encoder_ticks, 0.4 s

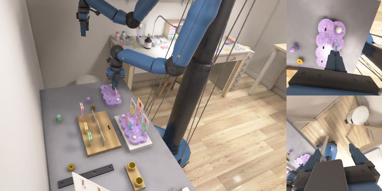R joints 19 24 90 0 -114 -11, 539 -375 248, 0 0 -100, -14 -99 0, 94. L joints -39 1 88 0 -89 140, 364 -10 67, 1 0 -100, -98 -19 -1, 5. Torso joints 831. Base. Camera 464 910 742, -23 -76 -61, -97 18 14
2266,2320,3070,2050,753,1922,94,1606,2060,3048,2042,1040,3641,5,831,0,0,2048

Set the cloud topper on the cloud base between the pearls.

2266,2320,3069,2050,753,1922,94,1611,2066,3033,2047,1045,3634,28,831,0,0,2048
